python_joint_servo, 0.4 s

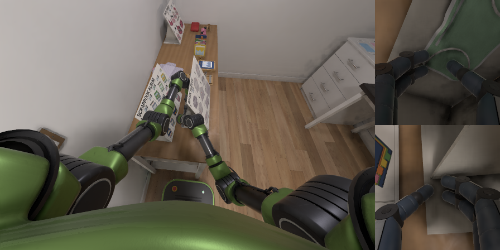R joints -32 7 99 21 -59 106, 572 73 26, 58 -1 -82, -1 -100 0, 10, tips 0 -14 146, 12 13 147, -12 13 147. L joints -9 45 46 41 -73 124, 715 33 32, -12 -12 -98, 46 -88 5, 23, tips 0 21 146, 12 -19 146, -12 -20 146. Torso joints 576. Base. Head 6 60. Camera 100 7 765, 49 5 -87, 10 -99 0
right.servo_j([-0.558, 0.127, 1.725, 0.362, -1.027, 1.856])
right.gripper.move(0.010)
right.move_thumb(0.000, -0.014, 0.146)
right.move_index(0.012, 0.013, 0.147)
right.move_middle(-0.012, 0.013, 0.147)
left.servo_j([-0.154, 0.788, 0.803, 0.711, -1.277, 2.162])
left.gripper.move(0.023)
left.move_thumb(0.000, 0.021, 0.146)
left.move_index(0.012, -0.019, 0.146)
left.move_middle(-0.012, -0.020, 0.146)
torso.move(0.576)
base.move(0.000, 0.000, 0.000)
head.move(0.103, 1.048)

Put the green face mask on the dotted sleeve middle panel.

right.servo_j([-0.556, 0.126, 1.717, 0.366, -1.022, 1.851])
right.gripper.move(0.013)
right.move_index(0.012, 0.014, 0.147)
right.move_middle(-0.012, 0.017, 0.148)
left.servo_j([-0.150, 0.795, 0.786, 0.740, -1.404, 1.825])
left.gripper.move(0.024)
left.move_index(0.012, -0.020, 0.146)
